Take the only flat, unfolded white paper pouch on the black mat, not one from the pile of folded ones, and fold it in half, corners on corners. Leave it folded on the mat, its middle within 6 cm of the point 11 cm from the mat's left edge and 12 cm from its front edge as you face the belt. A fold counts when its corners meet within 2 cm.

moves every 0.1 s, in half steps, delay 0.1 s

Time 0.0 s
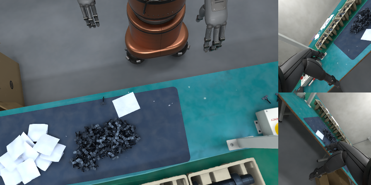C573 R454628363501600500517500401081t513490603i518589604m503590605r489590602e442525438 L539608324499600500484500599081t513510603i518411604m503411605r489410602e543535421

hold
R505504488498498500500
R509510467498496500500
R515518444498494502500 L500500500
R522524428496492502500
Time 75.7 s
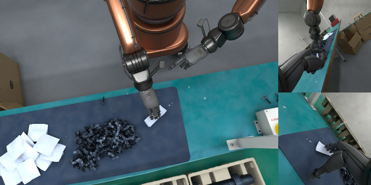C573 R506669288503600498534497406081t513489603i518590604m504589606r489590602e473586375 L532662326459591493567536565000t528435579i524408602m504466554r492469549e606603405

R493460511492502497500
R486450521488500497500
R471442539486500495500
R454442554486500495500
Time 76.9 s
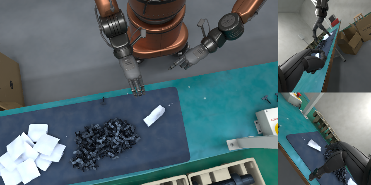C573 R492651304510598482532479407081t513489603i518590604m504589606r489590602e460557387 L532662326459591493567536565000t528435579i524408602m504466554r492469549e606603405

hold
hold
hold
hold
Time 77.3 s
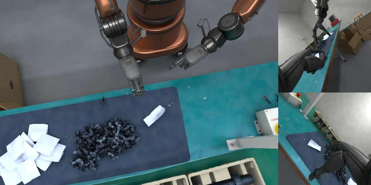C573 R492651304509598482532480407081t513489603i518590604m504589606r489590602e460557387 L532662326459591493567536565000t528435579i524408602m504466554r492469549e606603405

hold
hold
hold
hold
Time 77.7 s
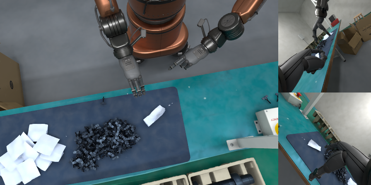C573 R492651304509598482532480407081t513489603i518590604m504589606r489590602e460557387 L532662326459591493567536565000t528435579i524408602m504466554r492469549e606603405

done
